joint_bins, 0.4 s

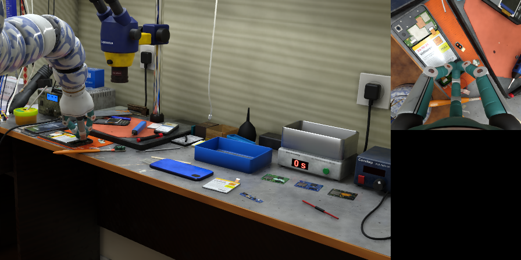R joints 4 10 -27 14 -41 -24 86, 763 236 28, 36 24 -90, 47 -88 -5, 0, tips 0 -8 148, 8 4 148, -6 4 147. Torso joints 647. Camera -136 -843 421, 77 59 -26, 61 -79 4

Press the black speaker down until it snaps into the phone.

129 128 129 126 130 130 130 0 128 135 125 120 123 123 136 124 124 128
